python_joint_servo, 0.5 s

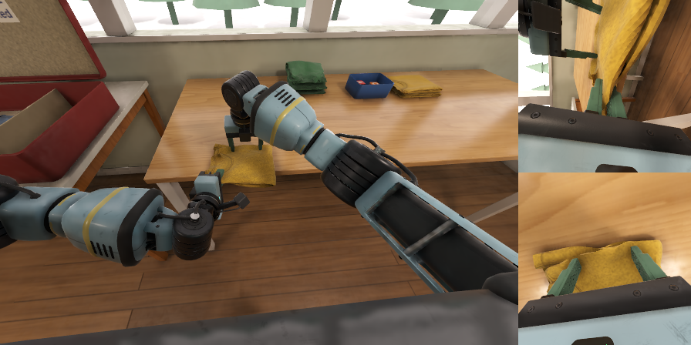R joints 106 -5 -58 49 48 -96 45, 664 -3 23, 17 -1 -99, -1 -100 1, 83. L joints 111 31 -109 126 -4 -87 14, 540 77 30, 93 -13 -34, -34 4 -94, 9. Torso joints 322. Base. Head -5 50. Camera 216 -7 418, 64 -6 -77, -9 -100 0
right.servo_j([1.856, -0.080, -1.011, 0.863, 0.836, -1.678, 0.780])
right.gripper.move(0.083)
left.servo_j([1.939, 0.544, -1.908, 2.204, -0.068, -1.518, 0.242])
left.gripper.move(0.009)
torso.move(0.322)
base.move(0.000, 0.000, 0.000)
head.move(-0.089, 0.874)

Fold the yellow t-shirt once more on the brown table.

right.servo_j([1.852, -0.074, -1.012, 0.880, 0.832, -1.683, 0.796])
left.servo_j([1.940, 0.546, -1.908, 2.211, -0.069, -1.522, 0.242])
left.gripper.move(0.005)
base.move(0.079, 0.003, 0.004)
